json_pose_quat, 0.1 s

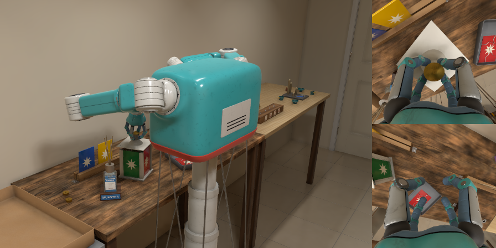R 435 -249 266, 30 3 -95, -35 -92 -14, 50, tips 0 -32 123, 32 0 123, 0 32 123, -32 0 122. L 377 10 189, 20 -13 -97, 33 -93 19, 23, tips 0 18 121, 18 0 121, 0 -19 121, -18 0 120. Base. Camera -800 1154 829, 58 -74 -33, -78 -62 3
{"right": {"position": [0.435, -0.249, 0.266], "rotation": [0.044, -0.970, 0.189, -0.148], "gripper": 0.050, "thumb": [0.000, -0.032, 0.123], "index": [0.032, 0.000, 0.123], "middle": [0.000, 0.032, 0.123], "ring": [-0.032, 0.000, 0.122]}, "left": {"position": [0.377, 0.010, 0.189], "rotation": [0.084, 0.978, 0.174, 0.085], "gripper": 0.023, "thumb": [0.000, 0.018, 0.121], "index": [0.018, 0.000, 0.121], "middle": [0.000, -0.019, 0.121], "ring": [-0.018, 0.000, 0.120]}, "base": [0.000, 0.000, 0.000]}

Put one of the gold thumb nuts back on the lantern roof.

{"right": {"position": [0.435, -0.248, 0.266]}, "left": {"position": [0.377, 0.009, 0.188], "rotation": [0.085, 0.977, 0.174, 0.085], "gripper": 0.009, "thumb": [0.000, 0.009, 0.118], "index": [0.001, -0.006, 0.112], "middle": [-0.002, 0.002, 0.109], "ring": [0.000, -0.006, 0.110]}}
